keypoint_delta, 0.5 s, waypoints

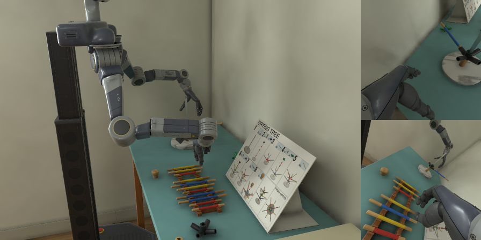R 66 590 1217, 6 99 15, -17 -14 98, 17, tips 15 31 124, 24 63 125, 6 63 125, -10 40 66, -22 39 59. L 44 590 1912, -28 93 -24, -93 -19 33, 96, tips 15 12 123, 21 -106 124, 4 -106 125, -13 -107 122, -28 -104 102. Base. Camera 718, -1 32 95, 100 3 0

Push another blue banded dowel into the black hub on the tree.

R507545415483501493477502491t500501500i500500500m500500500r500500500l500500500 L500500500 B500500500
